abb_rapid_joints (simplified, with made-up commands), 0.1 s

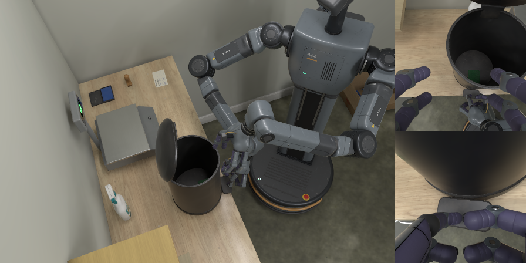R joints 49 56 -80 110 -157 73 24, 573 -231 940, 52 -25 -82, -67 -71 -21, 0, tips 0 -6 176, 22 13 130, -22 13 130, -22 -13 130. L joints 72 3 -50 79 -126 92 -79, 648 -212 1351, 34 -37 -86, -74 -67 0, 89, tips 22 54 176, 22 -54 176, -22 -54 176, -22 55 175. Torso joints 855. Camera 1242 68 2593, -45 -29 -84, -44 90 -8
T_ROB_R: MoveAbsJ [48.6,56.0,-80.2,110.3,-157.1,73.4,23.7], v10, fine, tool0;
T_ROB_R: g_MoveTo 0.0;
T_ROB_R: Set_thumb [0.4,-5.7,175.6];
T_ROB_R: Set_index [22.1,13.5,129.7];
T_ROB_R: Set_middle [-22.1,13.4,129.8];
T_ROB_R: Set_ring [-22.1,-13.4,129.7];
T_ROB_L: MoveAbsJ [72.3,3.2,-50.2,78.8,-125.6,92.3,-79.1], v10, fine, tool0;
T_ROB_L: g_MoveTo 89.2;
T_ROB_L: Set_thumb [22.1,54.1,175.8];
T_ROB_L: Set_index [22.1,-54.3,175.7];
T_ROB_L: Set_middle [-22.1,-54.5,176.1];
T_ROB_L: Set_ring [-22.1,54.6,175.5];
Set_torso [854.5];

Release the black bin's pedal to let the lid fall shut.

T_ROB_R: MoveAbsJ [48.4,55.6,-80.5,109.4,-156.9,73.2,23.3], v60, fine, tool0;
T_ROB_R: g_MoveTo 1.9;
T_ROB_R: Set_thumb [-0.6,-7.9,176.6];
T_ROB_R: Set_index [22.1,13.3,129.5];
T_ROB_R: Set_middle [-22.1,14.0,129.4];
T_ROB_R: Set_ring [-22.1,-14.0,129.4];
T_ROB_L: MoveAbsJ [71.0,8.5,-48.2,82.7,-123.9,94.8,-79.6], v300, fine, tool0;
T_ROB_L: g_MoveTo 89.7;
T_ROB_L: Set_thumb [22.1,53.9,176.1];
T_ROB_L: Set_index [22.1,-54.7,176.0];
T_ROB_L: Set_middle [-22.1,-54.9,175.9];
T_ROB_L: Set_ring [-22.1,55.0,175.9];
